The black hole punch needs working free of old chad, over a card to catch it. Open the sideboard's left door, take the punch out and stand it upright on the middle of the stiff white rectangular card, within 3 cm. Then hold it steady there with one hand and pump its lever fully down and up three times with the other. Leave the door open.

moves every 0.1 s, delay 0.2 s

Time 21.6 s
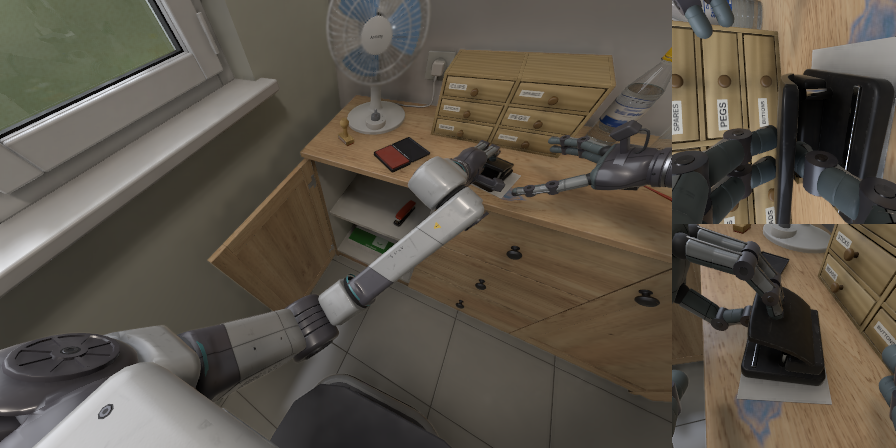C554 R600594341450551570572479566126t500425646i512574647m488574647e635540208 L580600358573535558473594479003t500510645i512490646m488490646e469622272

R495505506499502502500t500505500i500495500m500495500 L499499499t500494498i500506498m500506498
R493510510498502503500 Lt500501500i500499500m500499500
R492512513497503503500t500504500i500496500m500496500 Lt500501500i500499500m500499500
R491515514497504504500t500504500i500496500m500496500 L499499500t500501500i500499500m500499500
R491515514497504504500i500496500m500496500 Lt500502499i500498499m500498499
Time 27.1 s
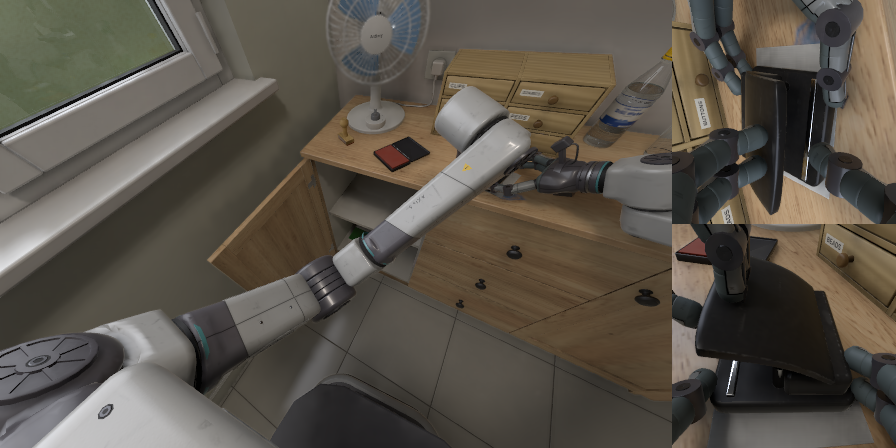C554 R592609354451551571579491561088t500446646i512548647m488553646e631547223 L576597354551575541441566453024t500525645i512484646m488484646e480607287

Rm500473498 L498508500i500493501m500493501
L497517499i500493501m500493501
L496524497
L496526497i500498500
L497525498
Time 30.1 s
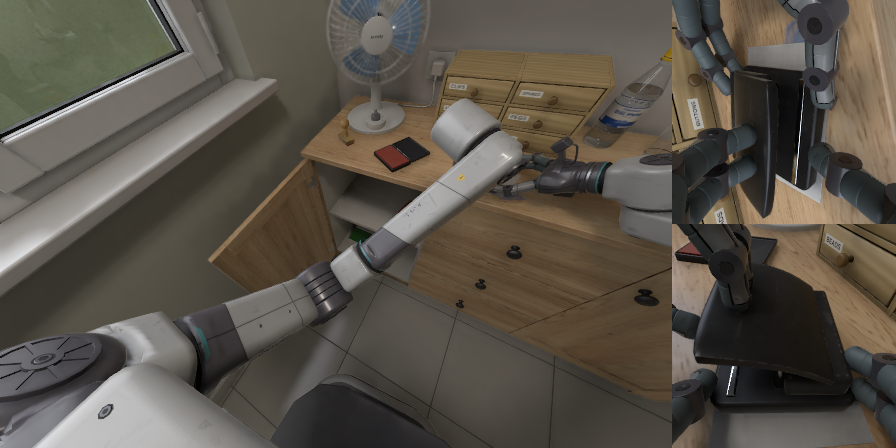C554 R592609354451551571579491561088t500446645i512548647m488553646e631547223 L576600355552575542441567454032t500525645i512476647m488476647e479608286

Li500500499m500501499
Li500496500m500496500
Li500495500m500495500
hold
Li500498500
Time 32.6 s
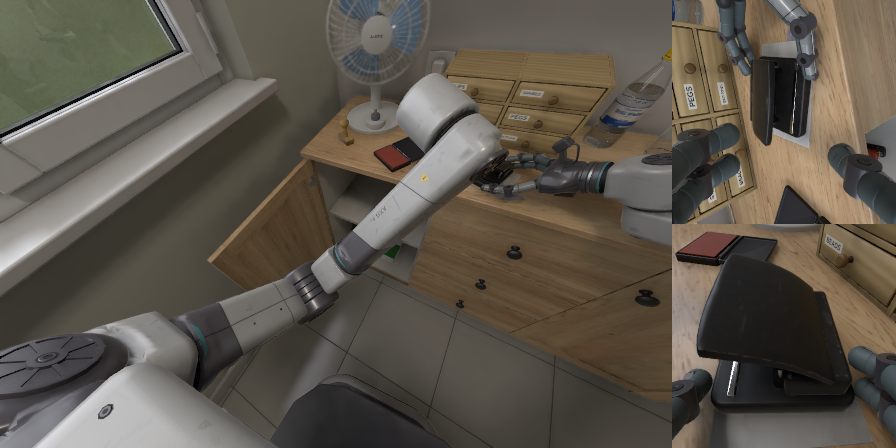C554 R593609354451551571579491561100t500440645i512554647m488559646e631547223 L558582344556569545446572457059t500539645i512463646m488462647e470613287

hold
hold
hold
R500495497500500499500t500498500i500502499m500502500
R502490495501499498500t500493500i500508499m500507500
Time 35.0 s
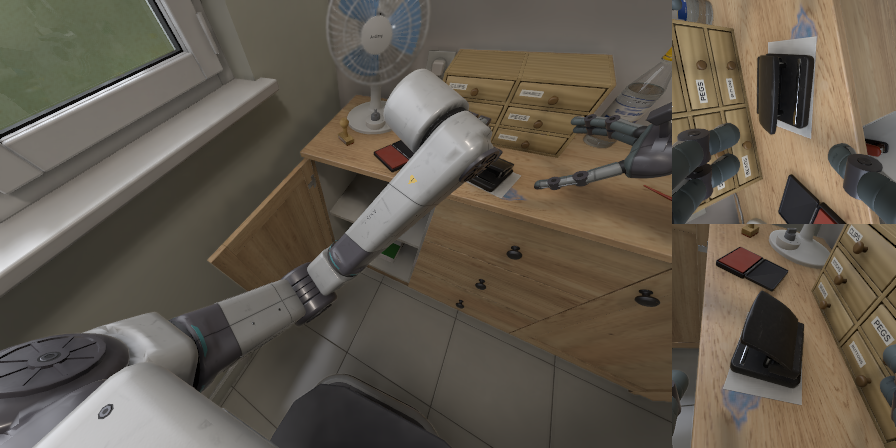C554 R604584339451551570563465569126t500425646i512574646m488574646e635534204 L557581344557568546447573458060t500539645i512463646m488462647e469614287

done
